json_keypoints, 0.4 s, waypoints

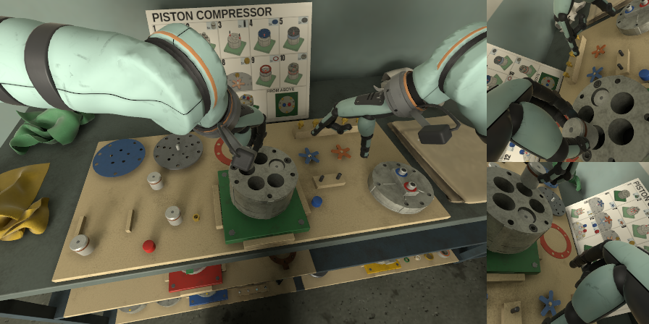R 500 -188 153, 0 0 -100, 59 80 0, 59, tips 13 -9 104, 13 88 104, 5 37 66. L 456 -14 173, 0 0 -100, -80 60 0, 22, tips 13 -22 104, 18 -56 105, 3 -57 104. Base. Head -1 37. Camera 207 -2 460, 63 -1 -78, -2 -100 0
{"right": {"points": [499.3, -188.7, 273.0, 476.0, -220.3, 152.8, 523.1, -156.4, 153.1], "thumb": [12.6, -9.4, 103.6], "index": [13.2, 87.9, 104.2], "middle": [4.6, 37.2, 66.4]}, "left": {"points": [456.3, -13.5, 292.8, 439.1, -1.1, 172.8, 472.8, -26.2, 172.8], "thumb": [13.2, -21.6, 104.1], "index": [18.2, -55.7, 105.0], "middle": [3.0, -56.8, 104.3]}, "base": [0.0, 0.0, 0.000], "head": [-0.017, 0.646]}

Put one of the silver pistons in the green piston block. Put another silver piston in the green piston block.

{"right": {"points": [499.3, -188.7, 272.9, 475.5, -221.0, 152.8, 523.6, -155.8, 153.1], "thumb": [12.6, -10.8, 103.3], "index": [12.5, 89.2, 104.4], "middle": [5.7, 36.2, 62.4]}, "left": {"points": [456.5, -14.1, 291.3, 445.2, -6.2, 171.3, 467.1, -22.4, 171.3], "thumb": [15.2, -46.6, 95.1], "index": [16.7, -38.4, 98.3], "middle": [3.3, -49.3, 101.6]}, "base": [0.0, -0.1, 0.000]}
